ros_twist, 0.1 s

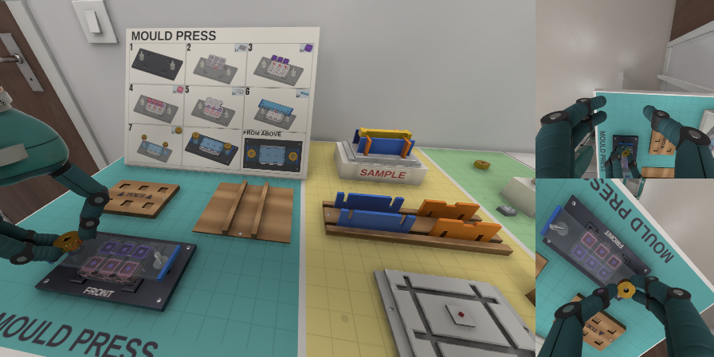R 398 187 49, 0 0 -100, -44 90 0, 16, tips 0 -17 145, 12 16 146, -12 17 146. L 451 367 139, 0 0 -100, 94 -35 0, 50, tips 0 34 146, 12 -33 146, -12 -32 146. Base. Head -12 34. Camera 195 -18 242, 81 -17 -57, -20 -98 0

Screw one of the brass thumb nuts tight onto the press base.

right_twist: {linear: {x: -0.004, y: 0.006, z: 0.000}, angular: {x: 0.01, y: 0.05, z: -2.26}}
right_gripper: {position: 0.002}
right_thumb: {thumb_x: 0.000, thumb_y: 0.000, thumb_z: 0.000}
right_index: {index_x: 0.000, index_y: 0.000, index_z: 0.000}
right_middle: {middle_x: 0.000, middle_y: 0.000, middle_z: 0.000}
left_twist: {linear: {x: 0.000, y: 0.000, z: 0.000}, angular: {x: 0.00, y: 0.00, z: 0.00}}
left_gripper: {position: 0.050}
left_thumb: {thumb_x: 0.000, thumb_y: 0.000, thumb_z: 0.000}
left_index: {index_x: 0.000, index_y: 0.000, index_z: 0.000}
left_middle: {middle_x: 0.000, middle_y: 0.000, middle_z: 0.000}
cmd_vel: {linear: {x: 0.000, y: 0.000}, angular: {z: 0.00}}
head: {pan: 0.00, tilt: 0.00}
